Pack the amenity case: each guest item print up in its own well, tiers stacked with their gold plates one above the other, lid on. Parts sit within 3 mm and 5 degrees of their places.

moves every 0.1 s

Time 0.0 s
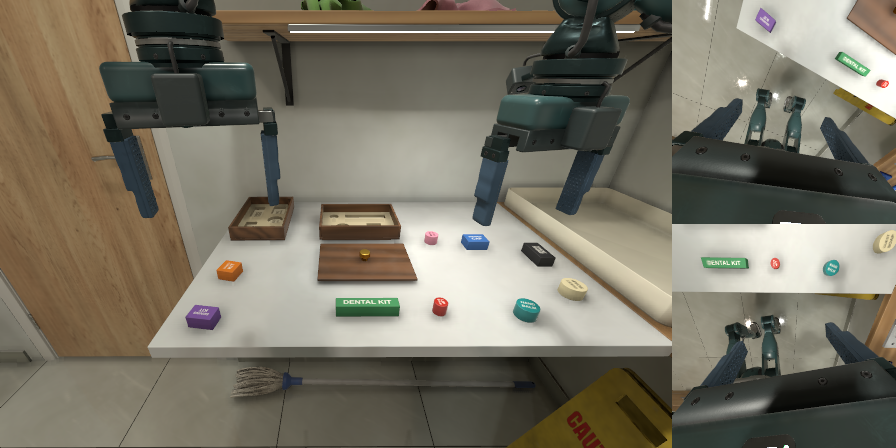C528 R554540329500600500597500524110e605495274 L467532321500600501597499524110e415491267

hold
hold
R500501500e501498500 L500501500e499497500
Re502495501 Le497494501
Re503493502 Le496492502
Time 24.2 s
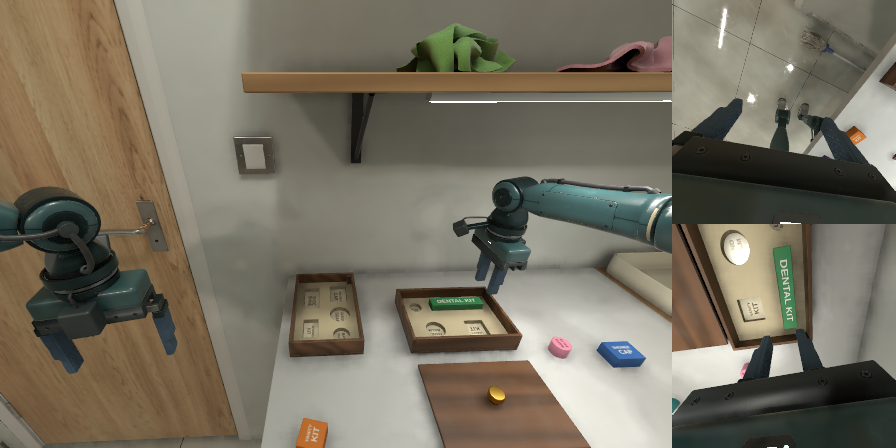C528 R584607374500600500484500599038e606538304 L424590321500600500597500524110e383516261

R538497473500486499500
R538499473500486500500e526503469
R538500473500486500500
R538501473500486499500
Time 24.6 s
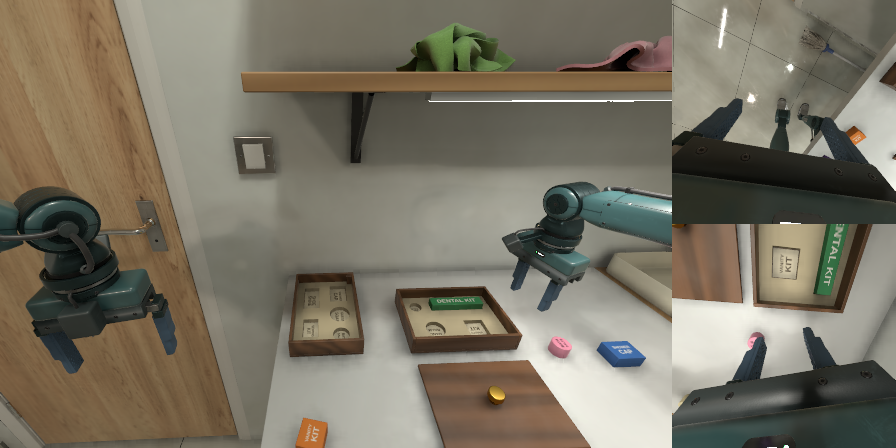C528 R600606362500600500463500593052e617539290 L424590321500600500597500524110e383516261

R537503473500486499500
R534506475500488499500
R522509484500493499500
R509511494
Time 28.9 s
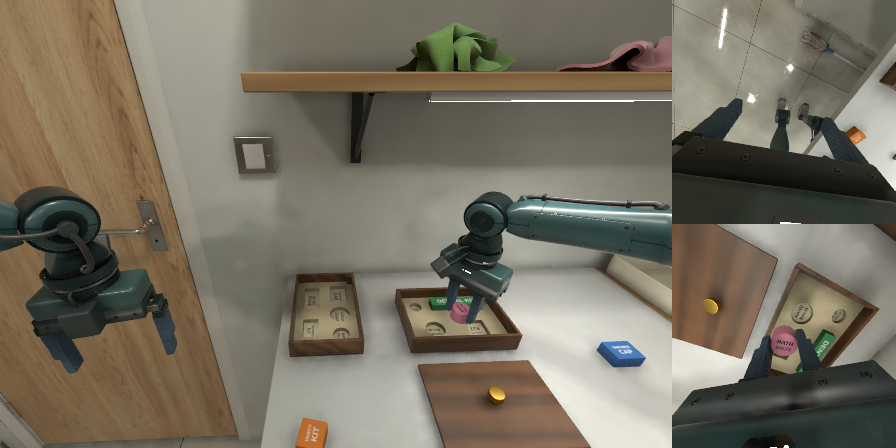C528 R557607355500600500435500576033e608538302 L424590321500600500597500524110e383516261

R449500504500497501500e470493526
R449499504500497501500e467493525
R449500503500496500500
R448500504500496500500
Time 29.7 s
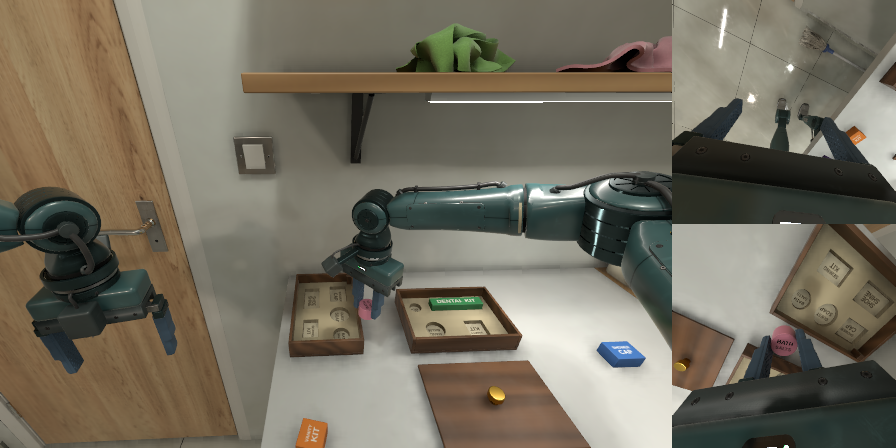C528 R513608358500600499427501569033e575535321 L424590321500600500597500524110e383516261

R461514503500497500500
R477517502500498500500
R492514501
R500509500
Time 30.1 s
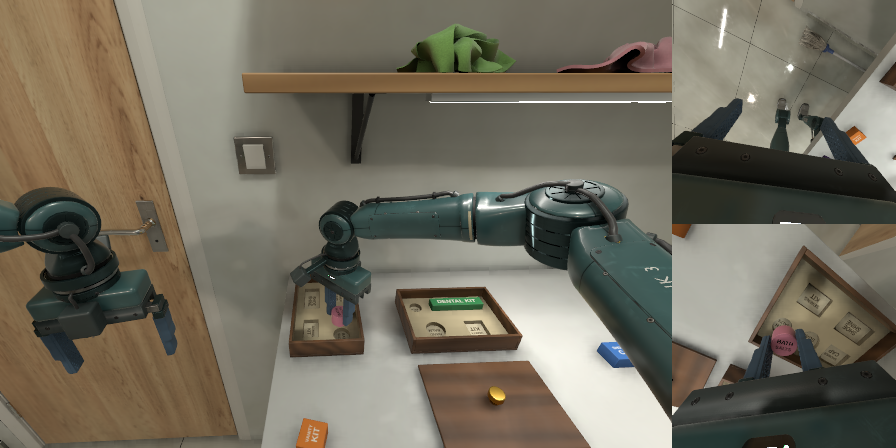C528 R502614359501600499425501567033e564539324 L424590321500600500597500524110e383516261

R501505500
hold
hold
R500500500
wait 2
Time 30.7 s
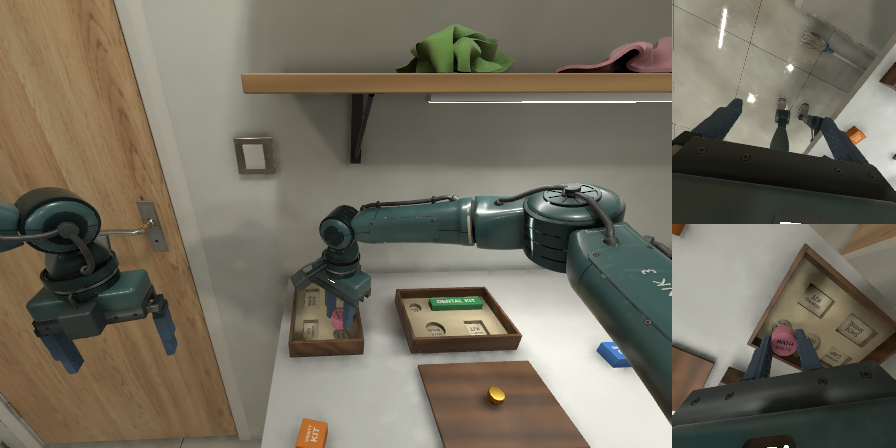C528 R502615359500600500425501567033e564540324 L424590321500600500597500524110e383516261

R502507500496500503496
R504514501492500506508
R504516502492500507500
R502513501494500506500
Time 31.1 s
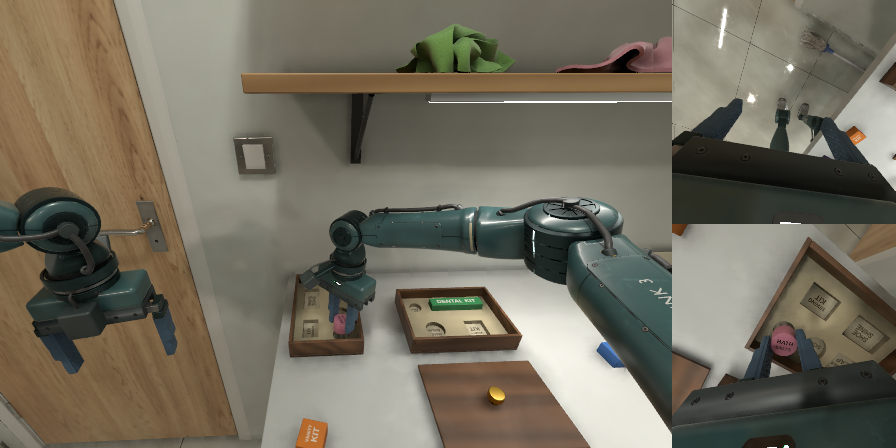C528 R503620360493599491425501566033e566545324 L424590321500600500597500524110e383516261

R501509500497500503500
R500507500
R501504501
R502502502
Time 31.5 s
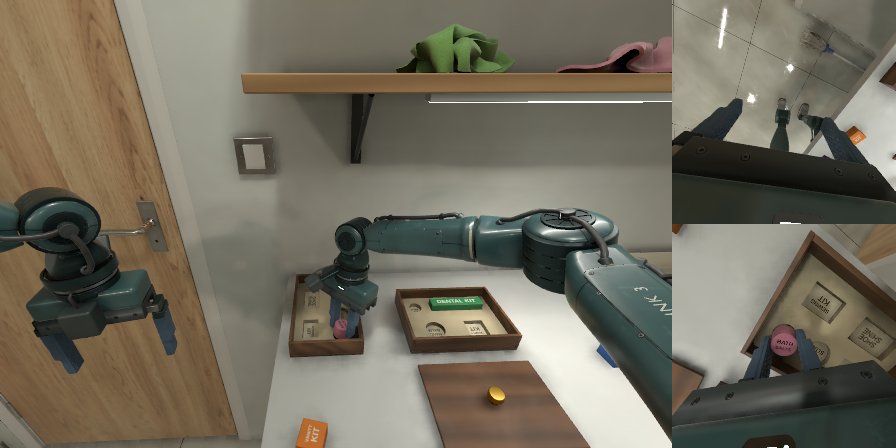C528 R503623360491599488425501566033e567548324 L424590321500600500597500524110e383516261

R502502502503500497500e497496501
R500504501506500495500
R499505499507500494500
R499505498507500494500
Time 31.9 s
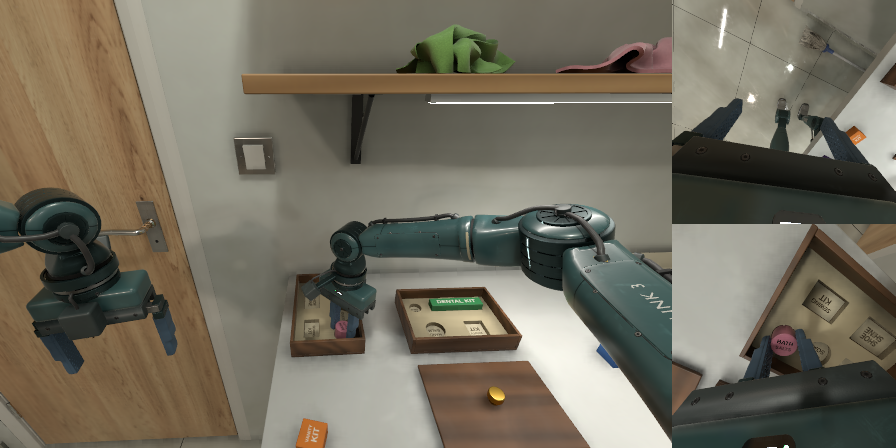C528 R504625360497600495425501566033e565546325 L424590321500600500597500524110e383516261

R499503499505500496500
hold
hold
R500500500500500500510
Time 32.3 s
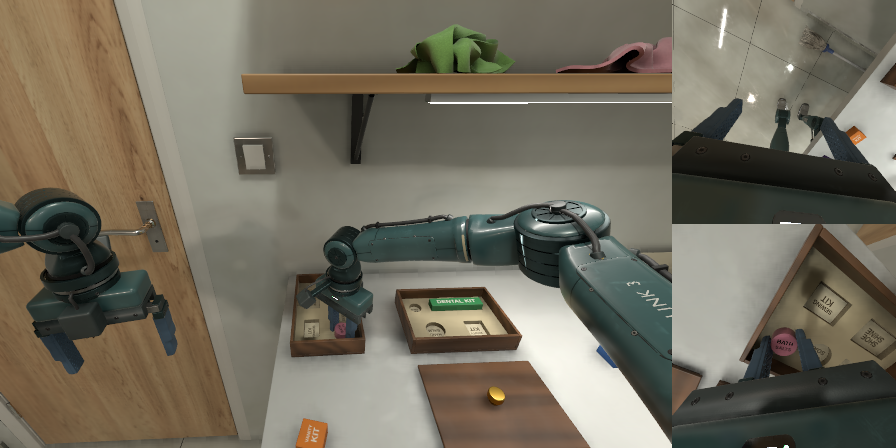C528 R504626360500600499425501566033e564545325 L424590321500600500597500524110e383516261

R500500500500500500507
hold
hold
R500498500
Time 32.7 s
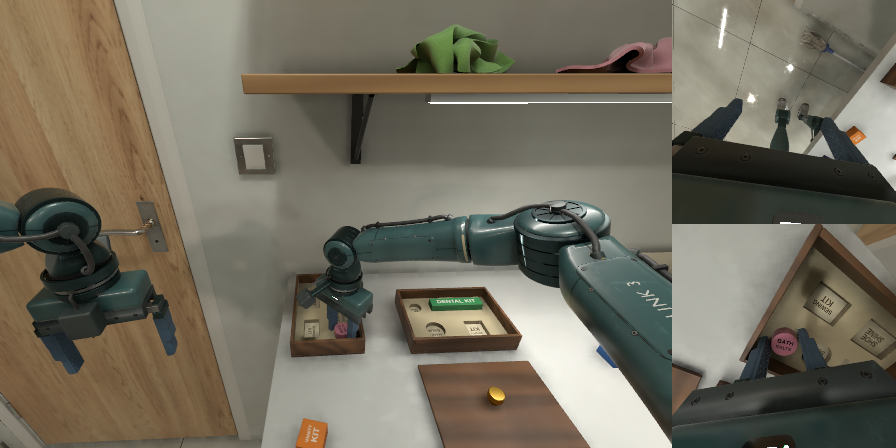C528 R503626360500600499425501566040e564545325 L424590321500600500597500524110e383516261

R500484500
R499468498499499500500e502482499
R498460489497496502500e508477497
R497461478495492504526
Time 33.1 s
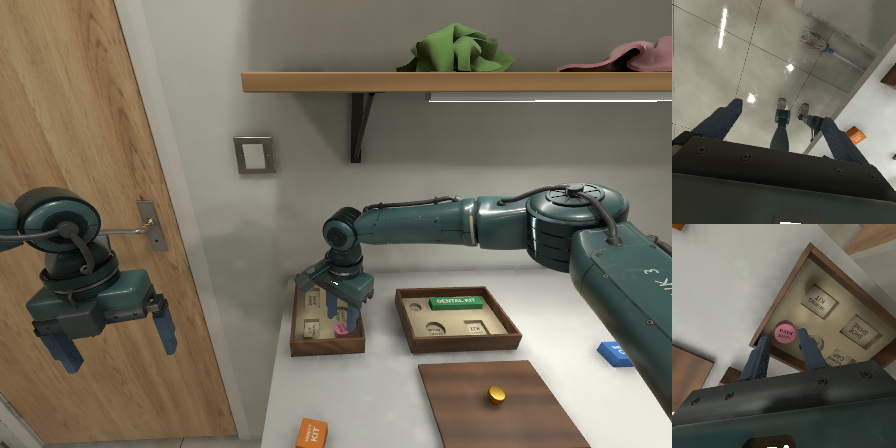C528 R503614358499600497424501564040e566539324 L424590321500600500597500524110e383516261

R495473463493490505500
R493489450492489505500
R492498444491488505500e513502497
R492500442490488506500e512503497
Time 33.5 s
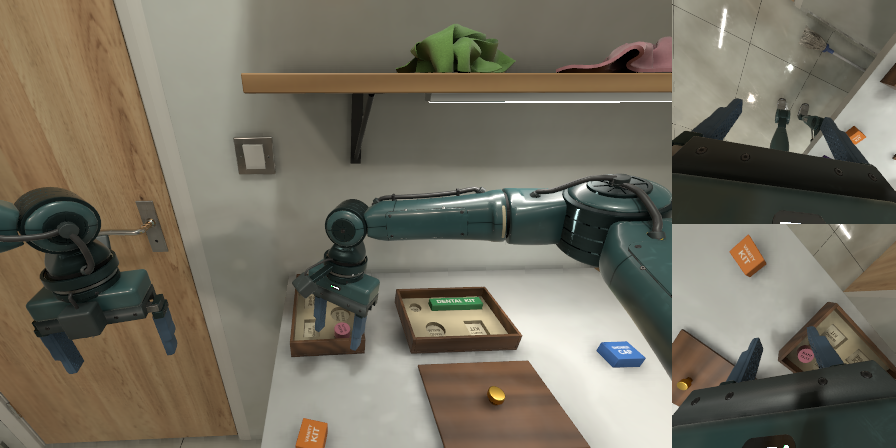C528 R500607338493599486414501551066e573537322 L424590321500600500597500524110e383516261

R492500442490488505500e509504498
R493500442490488504500e503507500
R492500442489488504500e499507501
R493500443489488504500e497506501
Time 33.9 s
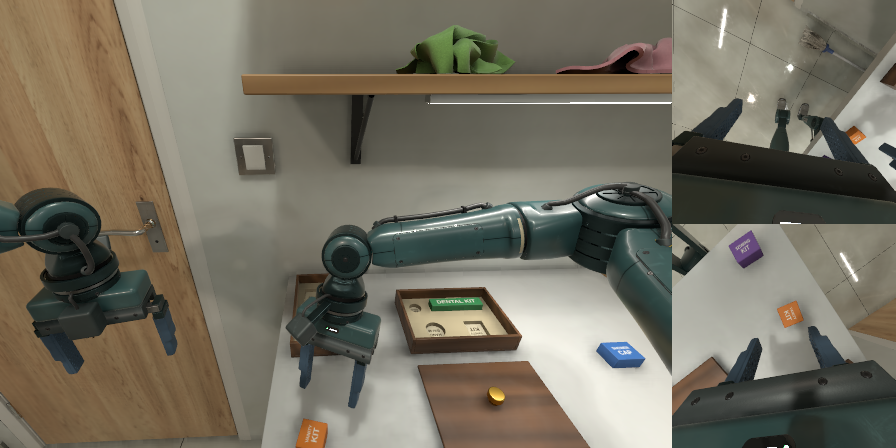C528 R497606313490595470406501535066e575539322 L424590321500600500597500524110e383516261

R494500443489487503500e493509503
R494500444489488503500e490510504
R494505446489488503500e485513504
R495511452490489502500e484518505
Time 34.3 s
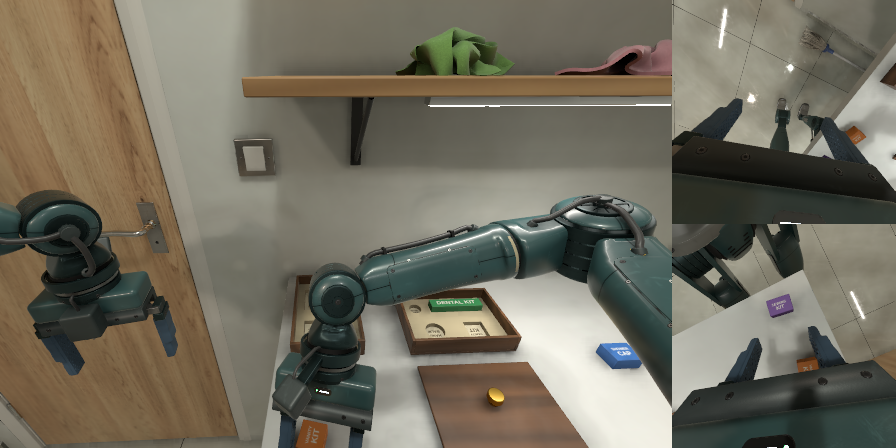C528 R494607289492588453401500516066e571543323 L424590321500600500597500524110e383516261

R497513471494493501500e488515503
R499513490e494507501
R500511498499500500500
R500505501
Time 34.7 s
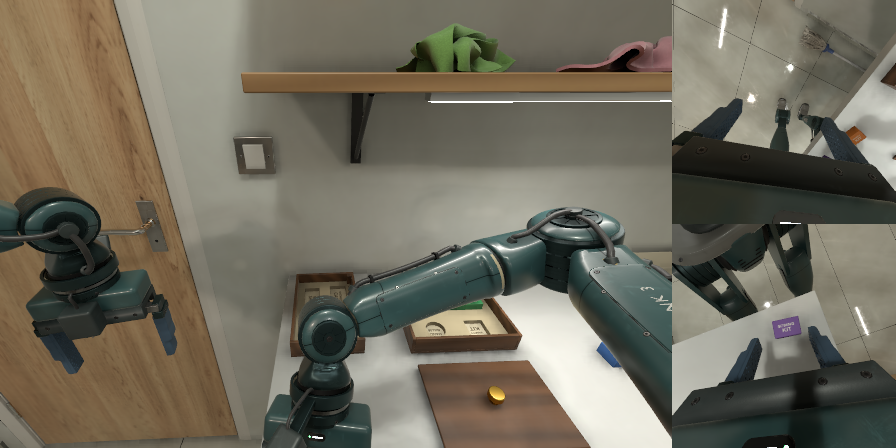C528 R493612281495585448401500510066e567548324 L424590321500600500597500524110e383516261

hold
R500501500
hold
hold
hold
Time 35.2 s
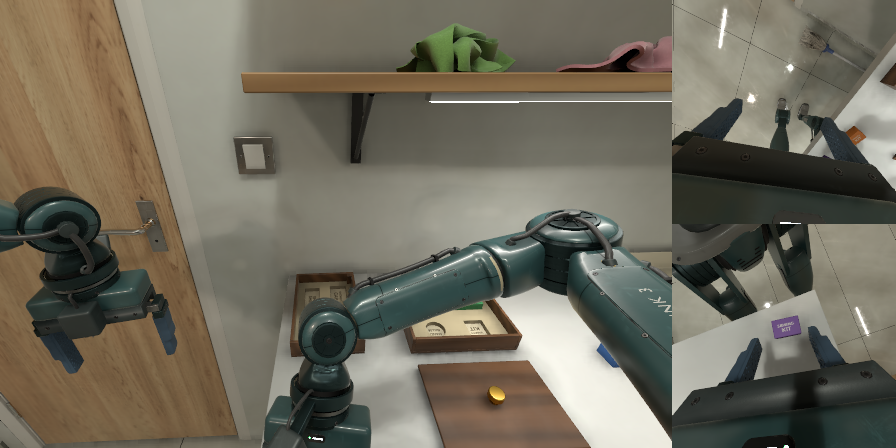C528 R493613281495585448401500510066e567548324 L424590321500600500597500524110e383516261

R499508498500501500500
R498516494500502500500
R497523490500502500500
R496526487500502500500
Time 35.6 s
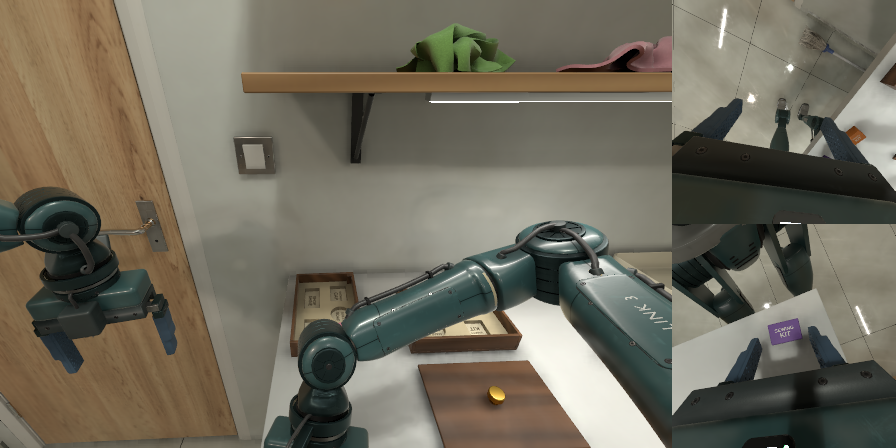C528 R492620278494585448401500513066e566552324 L424590321500600500597500524110e383516261

R497520489
R499511493
R500505497
hold
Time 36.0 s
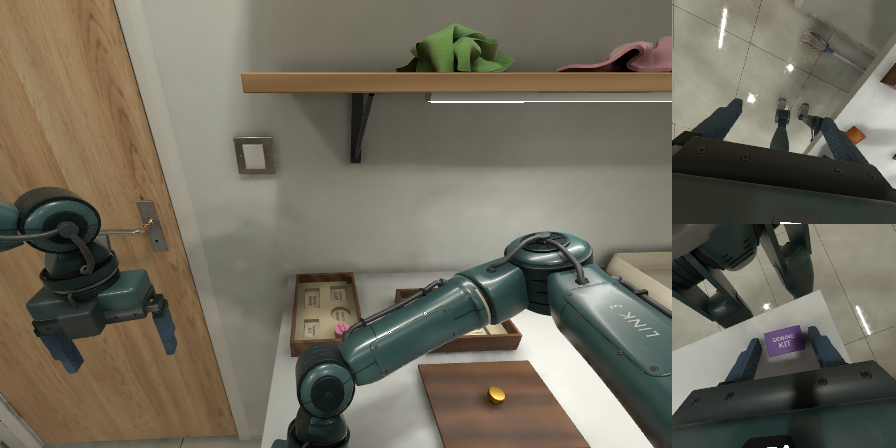C528 R492625275493585448401500513066e564556324 L424590321500600500597500524110e383516261

hold
R500499500500500501479
R500500500
hold
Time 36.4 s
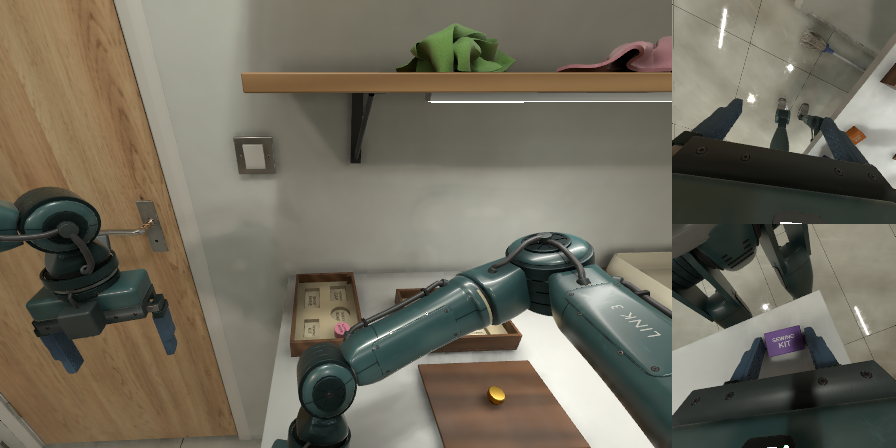C528 R492625275493585448401500513052e564556324 L424590321500600500597500524110e383516261

R500501501
hold
hold
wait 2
R500488500e499489501
